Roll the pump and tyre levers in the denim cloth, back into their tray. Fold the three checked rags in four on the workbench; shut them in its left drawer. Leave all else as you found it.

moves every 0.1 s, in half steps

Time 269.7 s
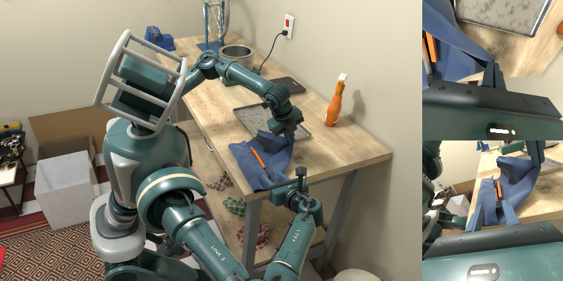C538 R544682436467526591594500534042e520665324 L569676472535593513587462532002e497623519

R490504521 L514514503
R493502515 L510510502
R497500508 L506506503
hold
R500500500
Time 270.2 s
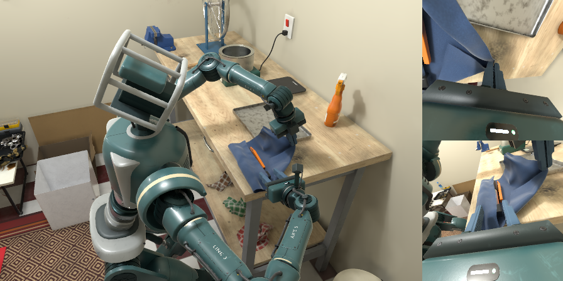C538 R543683439467526591594500534042e522666325 L571678473536593513587462532002e498625518

hold
hold
hold
hold
hold
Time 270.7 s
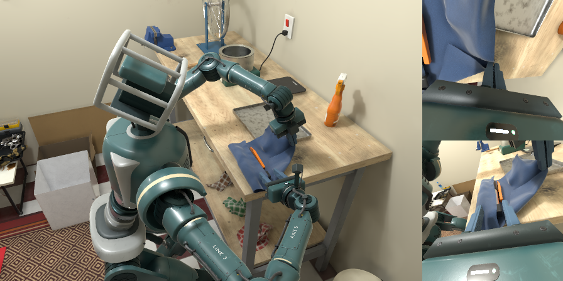C538 R543683439467526591594500534042e522666325 L571678473536593513587462532002e498625518

hold
hold
hold
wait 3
R500502503
R498504507
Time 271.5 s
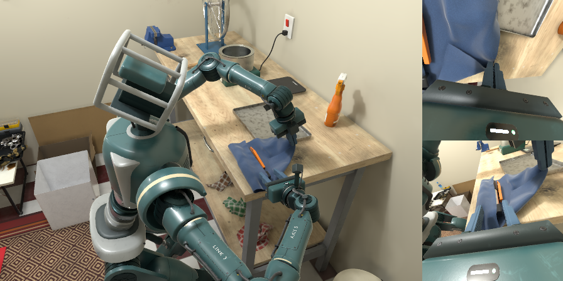C538 R543683439467526591594500534042e522666325 L571678473536593513587462532002e498625518

R498506510
R497506514e510494507
R498508518e513496510
R497510520
R497514517
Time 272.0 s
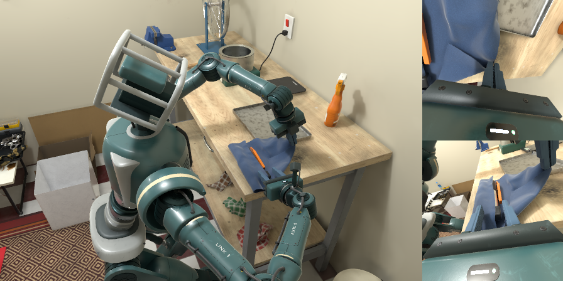C538 R542685443467526591594500534042e525666327 L571678473536593513587462532002e498625518

R498514513
R500514508
R497514506
R498514504
R500512503
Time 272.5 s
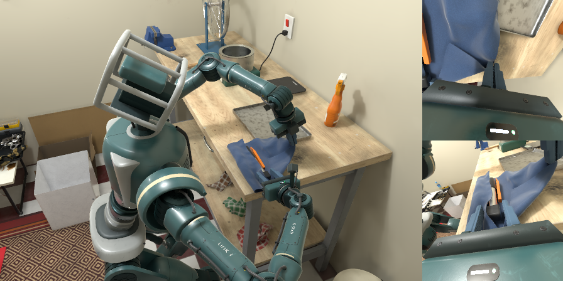C538 R542688446467526591594500534042e526668329 L571678473536593513587462532002e498625518

R500508503
R499506501
hold
hold
hold
R500500500500500500492
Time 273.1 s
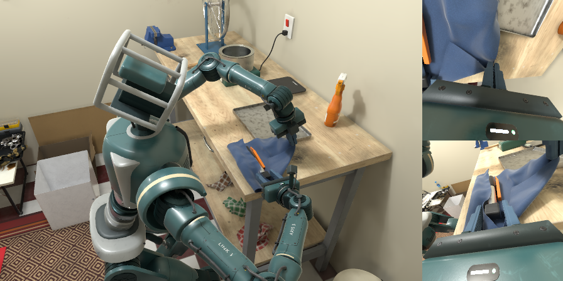C538 R541690446467526591594500534042e527668329 L571678473536593513587462532002e498625518

hold
R500500500500500500492
R500500500499500501492
hold
hold
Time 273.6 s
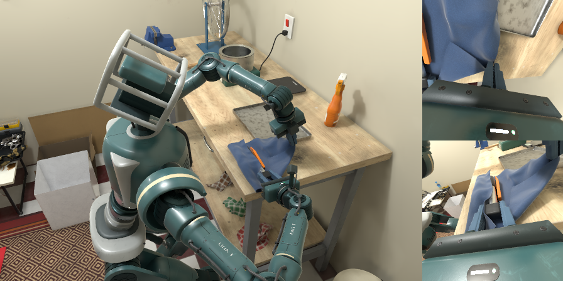C538 R541690446467526591594500534031e527668329 L571678473536593513587462532002e498625518

R500500500500500500500
R500500500500500500492
hold
hold
hold
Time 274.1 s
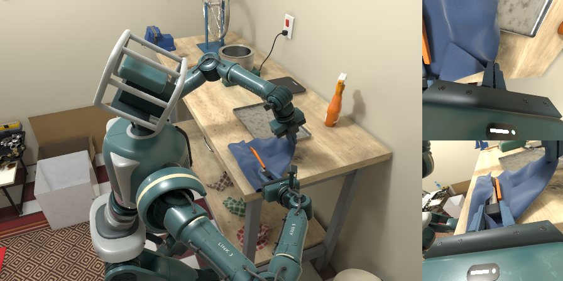C538 R541690446467525591594499534031e526668329 L571678473536593513587462532002e498625518

R500504500499500501492
hold
hold
hold
hold
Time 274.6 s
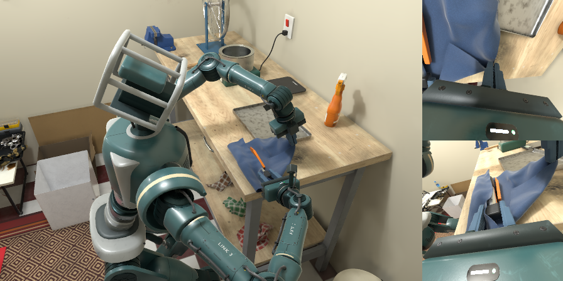C538 R541689446467525591594499534031e526668329 L571678473536593513587462532002e498625518

hold
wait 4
R500502500
R500498500
hold
hold
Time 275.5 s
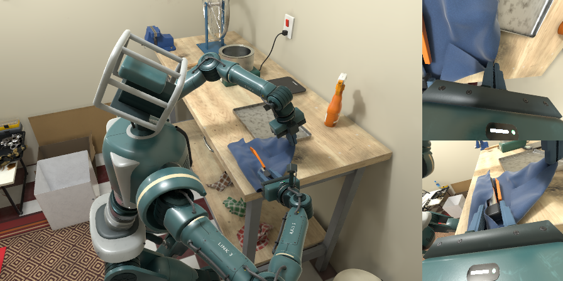C538 R541689446467526591594498535032e526668329 L571678473536593513587462532002e498625518

hold
hold
hold
L503498500
L503494500
L503490500
